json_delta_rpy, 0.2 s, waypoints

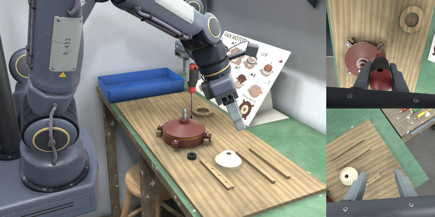R 465 -303 224, 38 -21 -90, -50 -87 -1, 52. L 547 56 207, 0 0 -100, 100 -6 0, 33. Base. Camera 9 -875 568, 38 83 -41, 91 -42 0

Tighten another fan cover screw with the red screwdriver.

{"right": {"position": {"x": 0.4, "y": 0.2, "z": -0.2}, "rotation": {"roll": -0.1, "pitch": 0.1, "yaw": 0.0}}, "left": {"position": {"x": 0.6, "y": 0.8, "z": -2.7}, "rotation": {"roll": 0.0, "pitch": 0.1, "yaw": -29.5}, "grip": 0.01}, "base": {"forward": 0.1, "left": 0.0, "turn_left": 0.0}}
